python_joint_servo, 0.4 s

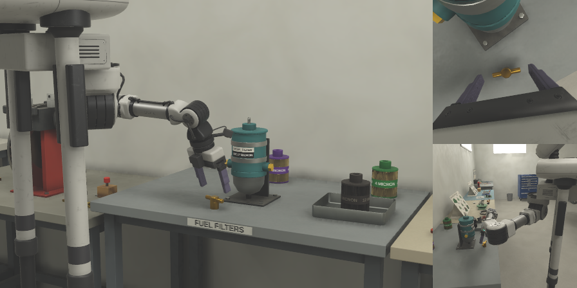R joints -72 88 97 139 -65 -81 -72, 626 18 71, 32 2 -95, 5 -100 -1, 96. Torso joints 602. Base. Camera -427 -1352 466, 60 78 -16, 79 -61 0
arm.servo_j([-1.262, 1.530, 1.692, 2.431, -1.139, -1.418, -1.250])
arm.gripper.move(0.096)
torso.move(0.602)
base.move(0.000, 0.000, 0.000)

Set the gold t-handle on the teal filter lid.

arm.servo_j([-1.262, 1.520, 1.713, 2.428, -1.116, -1.413, -1.252])
arm.gripper.move(0.090)
